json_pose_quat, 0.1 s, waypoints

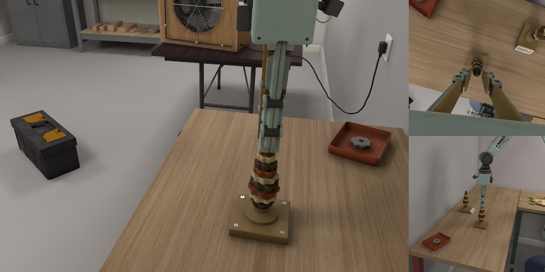R 667 331 1019, 0 0 -100, 16 -99 0, 34. Base. Camera 690 -229 1323, -20 85 -49, 97 23 0
{"arm": {"position": [0.667, 0.331, 1.019], "rotation": [0.000, 0.997, 0.079, -0.001], "gripper": 0.034}, "base": [0.000, 0.000, 0.000]}

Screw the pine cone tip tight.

{"arm": {"position": [0.667, 0.331, 1.018], "rotation": [0.000, 0.990, 0.140, -0.001], "gripper": 0.020}}
